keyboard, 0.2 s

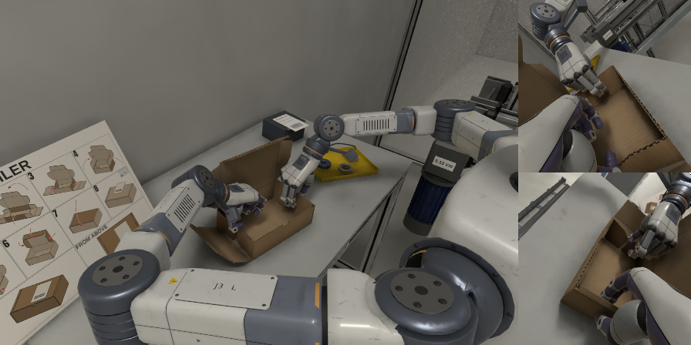R 147 634 773, 3 100 3, -78 4 -63, 7, tips 14 40 121, 22 61 124, 8 62 124, -10 43 56, -22 42 51. L 16 628 677, 17 98 14, -73 22 -64, 22, tips 19 -19 106, 17 -70 107, 6 -44 75, -10 -40 66, -21 -39 59. Base. Camera 675, 4 57 82, 100 -7 0

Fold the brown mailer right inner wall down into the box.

R> a2 f2 s1 x7 thumb 2 0 0 middle 0 -1 -1 L> d2 r24 w1 j1 z2
